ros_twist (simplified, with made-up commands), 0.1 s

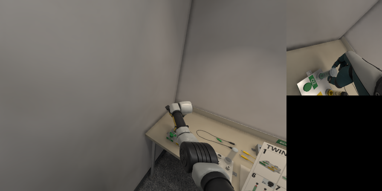R 732 -164 152, 0 -2 -100, 100 -6 0, 15, tips 16 24 125, 16 62 126, 7 45 70, -10 41 62, -22 40 57. Base. Camera 85 9 719, 86 12 -49, 14 -99 0

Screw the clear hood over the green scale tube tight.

twist: {linear: {x: 0.000, y: 0.000, z: 0.000}, angular: {x: 0.00, y: 0.00, z: 0.00}}
gripper: {position: 0.021}
thumb: {thumb_x: -0.012, thumb_y: -0.014, thumb_z: 0.009}
index: {index_x: 0.000, index_y: 0.000, index_z: 0.000}
middle: {middle_x: 0.000, middle_y: 0.000, middle_z: 0.000}
ring: {ring_x: 0.000, ring_y: 0.000, ring_z: 0.000}
little: {little_x: 0.000, little_y: 0.000, little_z: 0.000}
cmd_vel: {linear: {x: 0.000, y: 0.000}, angular: {z: 0.00}}
